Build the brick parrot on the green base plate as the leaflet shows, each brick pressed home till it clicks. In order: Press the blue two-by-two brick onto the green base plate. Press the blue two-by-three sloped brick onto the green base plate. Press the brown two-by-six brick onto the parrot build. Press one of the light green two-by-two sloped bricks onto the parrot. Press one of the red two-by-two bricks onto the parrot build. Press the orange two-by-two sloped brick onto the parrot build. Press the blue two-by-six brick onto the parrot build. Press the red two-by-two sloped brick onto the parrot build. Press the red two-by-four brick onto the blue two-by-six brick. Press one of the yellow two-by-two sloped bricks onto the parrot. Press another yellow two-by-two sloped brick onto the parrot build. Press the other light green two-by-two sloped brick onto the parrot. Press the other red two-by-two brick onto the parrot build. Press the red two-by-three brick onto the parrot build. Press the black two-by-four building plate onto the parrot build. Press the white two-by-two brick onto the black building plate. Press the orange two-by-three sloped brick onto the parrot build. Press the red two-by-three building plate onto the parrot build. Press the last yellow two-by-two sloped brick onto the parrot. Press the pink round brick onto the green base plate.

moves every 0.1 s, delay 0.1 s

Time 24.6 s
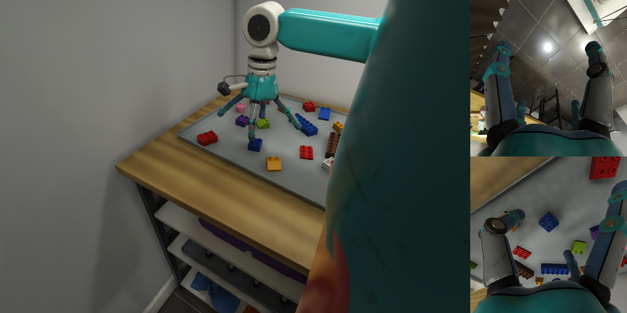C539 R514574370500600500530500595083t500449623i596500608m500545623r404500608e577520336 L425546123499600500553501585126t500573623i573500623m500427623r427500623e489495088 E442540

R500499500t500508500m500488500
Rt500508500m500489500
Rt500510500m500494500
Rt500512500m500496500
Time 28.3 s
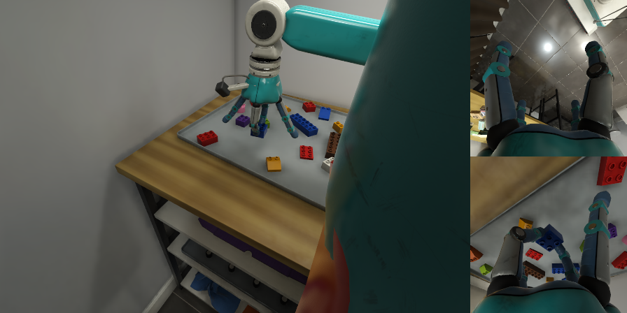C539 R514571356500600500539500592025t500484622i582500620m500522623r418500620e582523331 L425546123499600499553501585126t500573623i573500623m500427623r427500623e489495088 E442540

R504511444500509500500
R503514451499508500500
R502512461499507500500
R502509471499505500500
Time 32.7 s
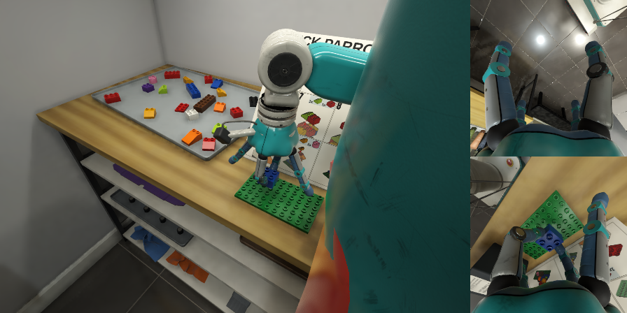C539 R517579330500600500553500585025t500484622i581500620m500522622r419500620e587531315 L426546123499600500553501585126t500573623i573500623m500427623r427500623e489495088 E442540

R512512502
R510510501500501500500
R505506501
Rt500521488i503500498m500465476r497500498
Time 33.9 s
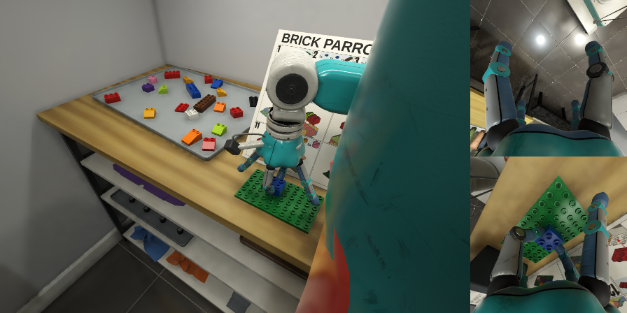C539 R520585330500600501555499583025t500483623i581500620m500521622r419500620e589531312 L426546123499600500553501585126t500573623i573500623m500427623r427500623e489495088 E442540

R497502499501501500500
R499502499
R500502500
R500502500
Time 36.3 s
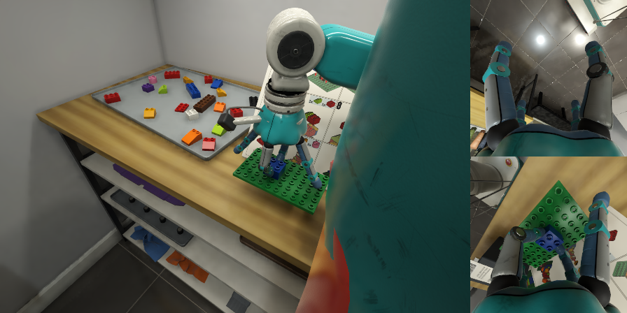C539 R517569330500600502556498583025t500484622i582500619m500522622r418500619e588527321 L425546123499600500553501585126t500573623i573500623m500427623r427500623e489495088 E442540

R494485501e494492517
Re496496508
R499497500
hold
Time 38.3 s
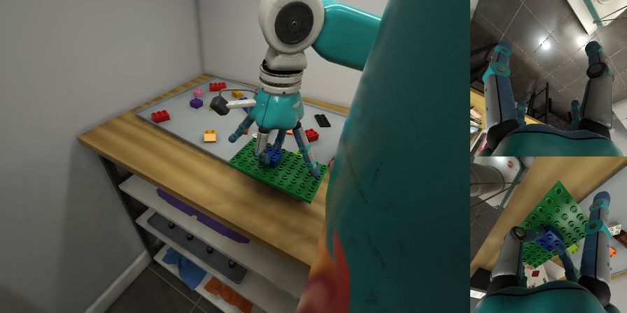C539 R516565330500600501556499583025t500484622i582500619m500522622r418500619e586525325 L426546123499600500553501585126t500573623i573500623m500427623r427500623e489495088 E442540

B572500500
B571500500
B569500500
B564500500
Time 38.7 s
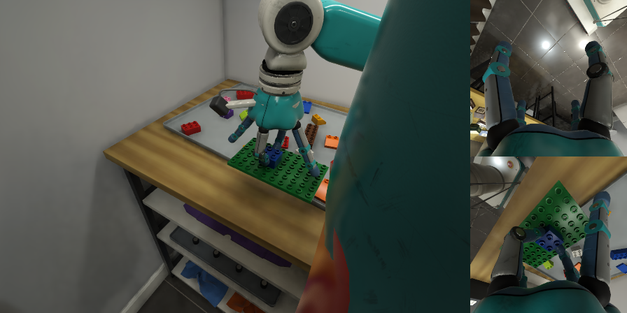C539 R516565330501600501556499583025t500484622i582500619m500522622r418500619e587525325 L426546123499600499553501585126t500573623i573500623m500427623r427500623e490495088 E442540

B560501500
B555501500
B549501500
B543501500
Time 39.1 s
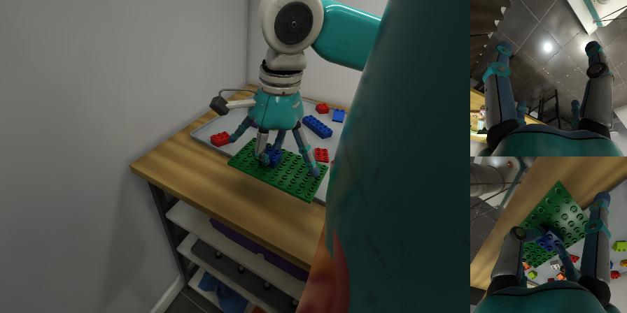C539 R516565330500600501556499583025t500484622i582500619m500522622r418500619e586525325 L426546123499600499553501585126t500573623i573500623m500427623r427500623e490495088 E442540

B536500500
B529500499
B521500499
B513500499
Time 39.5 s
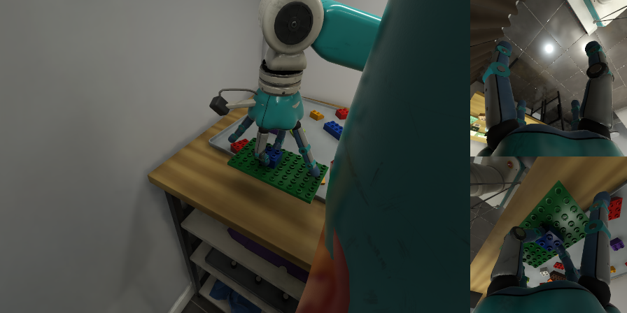C539 R516565330501600501556499583025t500484622i582500619m500522622r418500619e587525325 L426546123500600499553501585126t500573623i573500623m500427623r427500623e490495088 E442540

hold
hold
B500500500
hold
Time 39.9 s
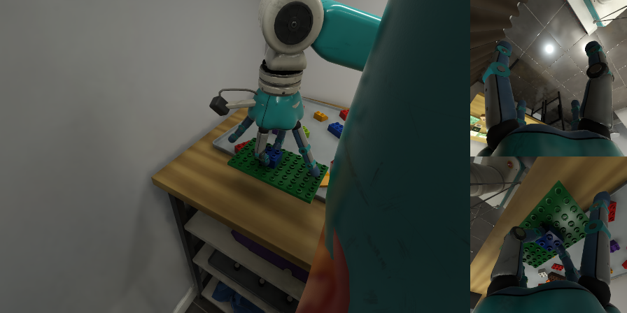C539 R515565330500600502556499583025t500484622i582500619m500522622r418500619e586525325 L425546123499600500553501585126t500573623i573500623m500427623r427500623e489495088 E442540

hold
R496502500e497499504
R490506501e491497511
R482514502500501500500e485501511
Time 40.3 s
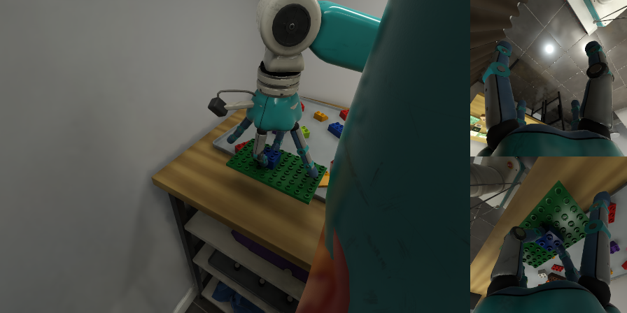C539 R513567330500600501556499583025t500484622i582500619m500522622r418500619e584524327 L425546123499600500553501585126t500573623i573500623m500427623r427500623e489495088 E442540

R476521503
R480526502
R490526501
R498522500
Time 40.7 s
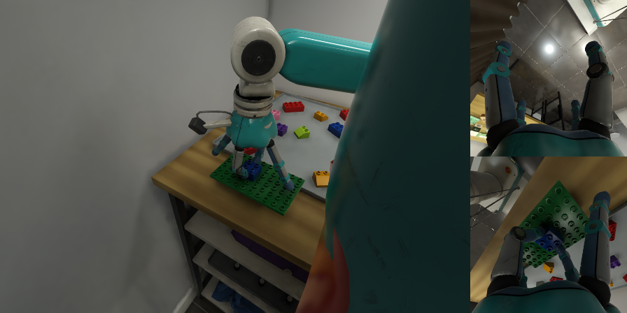C539 R506578331501600501557498582025t500484622i582500619m500522622r418500619e578528327 L426546123499600500553501585126t500573623i573500623m500427623r427500623e490495088 E442540

R500515500
R500509500
hold
R500500500
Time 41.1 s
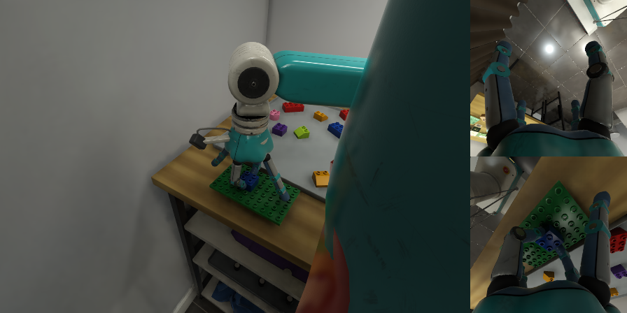C539 R506583331501600501557499582025t500484622i582500619m500522622r418500619e578529326 L426546123499600500553501585126t500573623i573500623m500427623r427500623e489495088 E442540

hold
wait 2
R499500500501501500500
R499502500
R499504500
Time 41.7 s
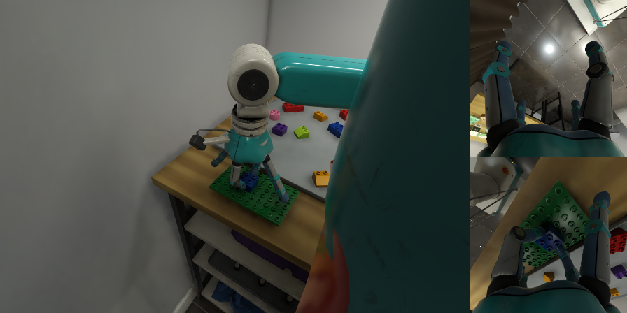C539 R506583331500600502557498582025t500484622i582500619m500522622r418500619e577530326 L426546123499600500553501585126t500573623i573500623m500427623r427500623e489495088 E442540

R499504500
R500504500
R500503500
R500503500
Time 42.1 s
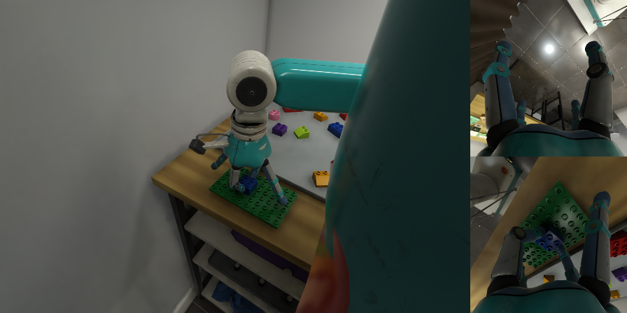C539 R506585331500600502557498582025t500484622i582500619m500522622r418500619e577530325 L425546123499600500553501585126t500573623i573500623m500427623r427500623e489495088 E442540

R500504500
R500504500
R501505500
R501505500
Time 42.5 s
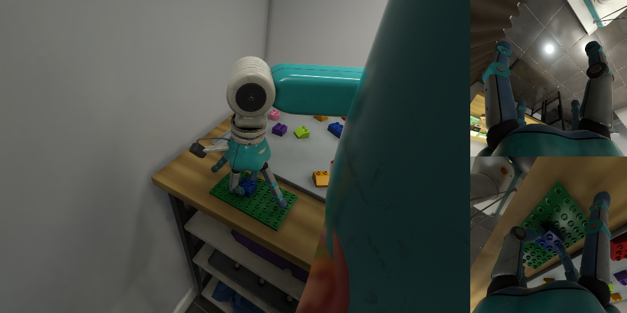C539 R505587331500600502557498582025t500484622i582500619m500522622r418500619e577531325 L426546123499600500553501585126t500573623i573500623m500427623r427500623e489495088 E442540

R500498500
hold
hold
hold
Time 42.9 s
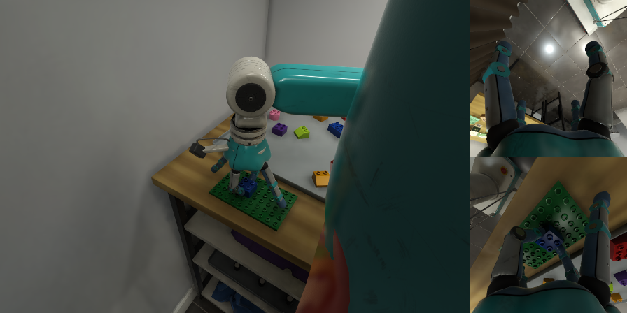C539 R505587331500600502557498582025t500484622i582500619m500522622r418500619e577531324 L426546123499600500553501585126t500573623i573500623m500427623r427500623e489495088 E442540

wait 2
Rt500517491m500475487
R501497500t500505498i501500500m500492497r499500500
R501496500t500499500m500501500
R500496500t500498500m500502500
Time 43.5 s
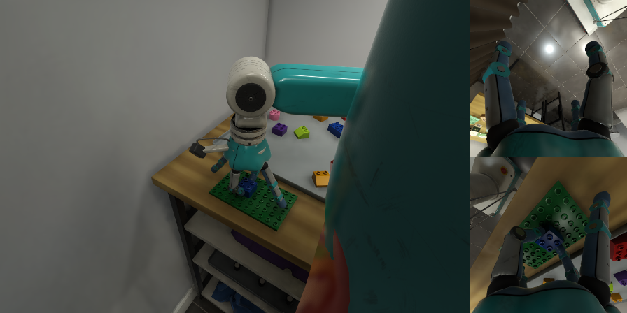C539 R506587331500600502557498582027t500483623i583500619m500523623r417500619e577530325 L426546123499600500553501585126t500573623i573500623m500427623r427500623e489495088 E442540

R500496500t500497500m500503500
R500495500t500495500m500504500
R500490500t500491500i507500495m500507500r493500495
R500486500t500492500i509500494m500504500r491500494
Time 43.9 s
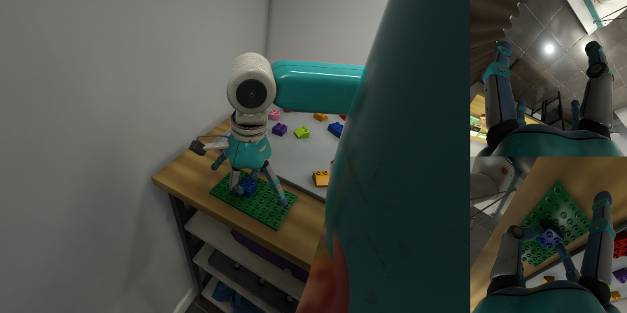C539 R506585331501600502557498582035t500478623i583500619m500527623r417500619e577530325 L426546123499600500553501585126t500573623i573500623m500427623r427500623e489495088 E442540

R500485500i510500492m500501500r490500492
R500488500t500497500i508500494r492500494
R500493499
Ri503500497r497500497
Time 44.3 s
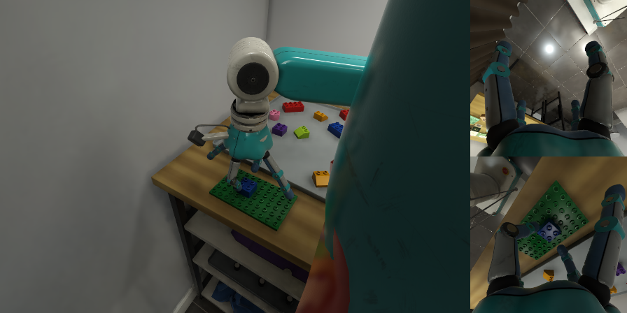C539 R506580331500600502557498582045t500471623i594500611m500529623r406500611e577529326 L426546123499600500553501585126t500573623i573500623m500427623r427500623e489495088 E442540

R500499500
Ri501500499m500501500r499500499
R500498501t500504500m500497500
R503491503t500505500m500496500
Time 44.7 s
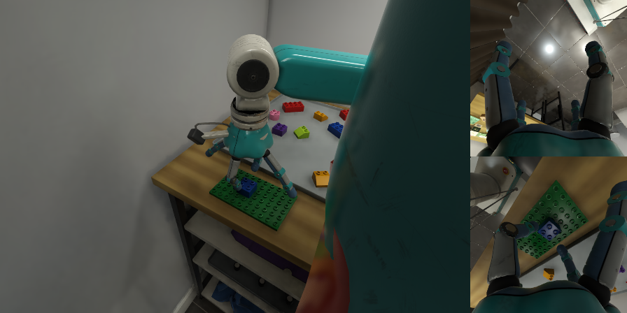C539 R506580331500600502557498582044t500471623i596500609m500529623r404500609e577529326 L426546123499600500553501585126t500573623i573500623m500427623r427500623e489495088 E442540

R509484507501499499500
R524484518503498497500t500505500m500496500
R539487529505496496500t500505500m500496500
R549489536507495496500t500505500m500496500
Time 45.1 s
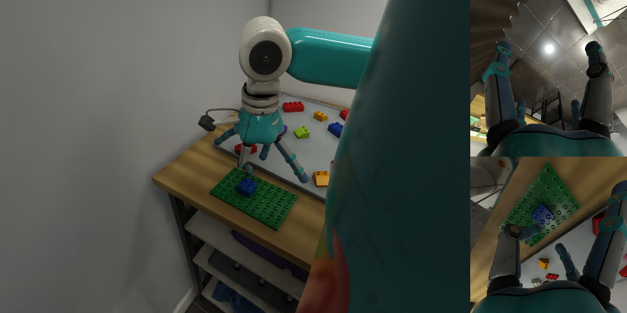C539 R515574339504600507555492583033t500478623i596500609m500524623r404500609e585522329 L426546123499600500553501585126t500573623i573500623m500427623r427500623e489495088 E442540

R552490539507495495500t500505500m500496500e541460504
R553490540507495495500t500505500m500496500e538458502
R553490541508495496500t500505500m500496500e535459497
R553490541508495496500t500505500m500496500e532461493
